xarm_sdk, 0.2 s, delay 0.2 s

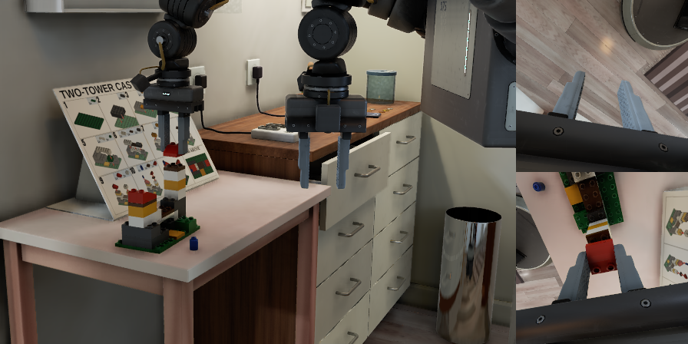R 615 -180 167, 0 0 -100, 88 -47 0, 30. L 369 192 197, 0 0 -100, -100 2 0, 41. Base. Camera 500 1151 441, -4 -97 -24, -100 4 1
right.set_servo_cartesian([614.6, -180.0, 167.4, 179.8, 0.1, 61.7])
right.set_gripper_position(234)
left.set_servo_cartesian([369.0, 191.6, 196.6, -180.0, 0.0, -91.1])
left.set_gripper_position(319)
base.move(0.0, 0.0, 0.0)

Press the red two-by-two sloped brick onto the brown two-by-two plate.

right.set_servo_cartesian([614.5, -177.4, 154.5, 179.8, -0.3, 65.0])
right.set_gripper_position(5)
left.set_servo_cartesian([369.0, 191.3, 196.7, -180.0, 0.0, -91.1])
